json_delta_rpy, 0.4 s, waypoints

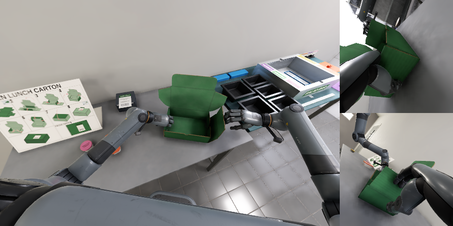R 499 -244 917, 6 66 -75, 7 75 66, 50, tips 17 14 124, 27 80 125, 6 80 125, -16 80 121. L 518 85 820, 44 -20 -87, 4 98 -21, 6, tips 16 -37 122, 24 -58 124, 6 -60 124, -14 -62 121. Base. Head 8 52. Camera 119 10 1447, 61 9 -79, 14 -99 0

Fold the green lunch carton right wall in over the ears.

{"right": {"position": {"x": 4.5, "y": 56.1, "z": 4.5}, "rotation": {"roll": -0.5, "pitch": 0.0, "yaw": 0.0}, "thumb": {"thumb_x": 0.1, "thumb_y": 0.3, "thumb_z": -0.1}, "index": {"index_x": -0.1, "index_y": 0.3, "index_z": 0.0}, "middle": {"middle_x": 0.0, "middle_y": 0.4, "middle_z": 0.0}, "ring": {"ring_x": -0.3, "ring_y": -0.2, "ring_z": 0.0}}, "left": {"position": {"x": 0.5, "y": 2.5, "z": -22.8}, "rotation": {"roll": 0.6, "pitch": -1.2, "yaw": -0.1}, "grip": 0.00, "thumb": {"thumb_x": 1.9, "thumb_y": -7.0, "thumb_z": -2.0}, "index": {"index_x": 0.0, "index_y": 5.2, "index_z": -0.9}, "middle": {"middle_x": 0.0, "middle_y": 1.8, "middle_z": -0.8}, "ring": {"ring_x": 0.0, "ring_y": 1.1, "ring_z": 0.1}}}
